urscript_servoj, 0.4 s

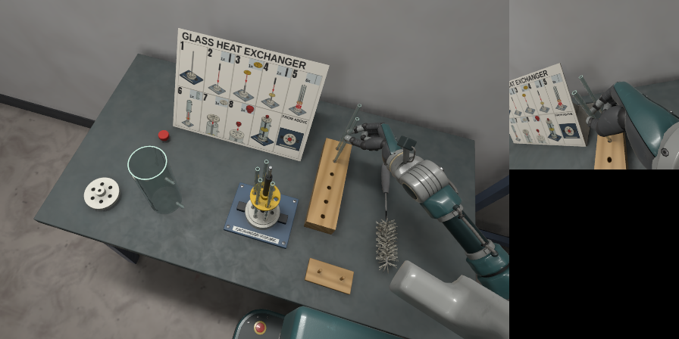R joints 43 36 -55 106 33 -39 94, 592 45 188, 14 84 -52, 99 -17 -1, 0, tips 15 38 124, 16 58 125, 7 44 69, -9 40 61, -21 40 55. Torso joints 665. Base. Camera 52 172 918, 45 10 -89, 29 -96 4
servoj([0.7451, 0.6367, -0.9518, 1.8562, 0.5764, -0.6873, 1.6425])
rq_move(255)
set_thumb([0.015, 0.038, 0.124])
set_index([0.016, 0.058, 0.125])
set_middle([0.007, 0.044, 0.069])
set_ring([-0.009, 0.040, 0.061])
set_little([-0.021, 0.040, 0.055])
set_torso([0.665])
set_base([0.000, 0.000, 0.0000])

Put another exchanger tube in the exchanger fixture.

servoj([0.7637, 0.6399, -0.9450, 1.8716, 0.5937, -0.7123, 1.6440])
set_thumb([0.016, 0.049, 0.120])
set_index([0.017, 0.046, 0.121])
set_middle([0.007, 0.044, 0.066])
set_ring([-0.010, 0.041, 0.057])
set_little([-0.021, 0.040, 0.053])
set_base([0.000, 0.000, 0.0001])
